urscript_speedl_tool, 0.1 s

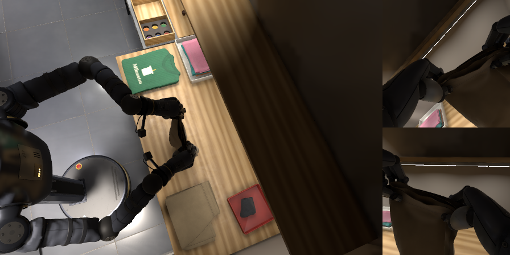R 43 920 229, 17 67 72, 91 -39 15, 0, tips 13 44 122, 22 56 125, 3 57 125, -12 51 121, -27 53 109. L 9 880 338, 34 94 11, -93 35 -9, 0, tips 18 -42 123, 20 -58 126, 3 -52 125, -13 -49 122, -27 -51 109. Base. Camera 2136, 7 95 32, 100 -7 0

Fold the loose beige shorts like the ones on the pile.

speedl(in_tool([-0.023, 0.058, -0.022, -0.14, 0.00, 0.11]), a=5) # right
rq_move(255) # right
set_thumb([0.000, 0.000, 0.000]) # right
set_index([0.000, 0.000, 0.000]) # right
set_middle([0.000, 0.000, 0.000]) # right
set_ring([0.000, 0.000, 0.000]) # right
set_little([0.000, 0.000, 0.000]) # right
speedl(in_tool([0.026, -0.081, -0.003, 0.05, 0.01, 0.19]), a=5) # left
rq_move(255) # left
set_thumb([0.000, 0.000, 0.000]) # left
set_index([0.000, 0.000, 0.000]) # left
set_middle([0.000, 0.000, 0.000]) # left
set_ring([0.000, 0.000, 0.000]) # left
set_little([0.000, 0.000, 0.000]) # left
set_base([0.000, 0.000, 0.00])
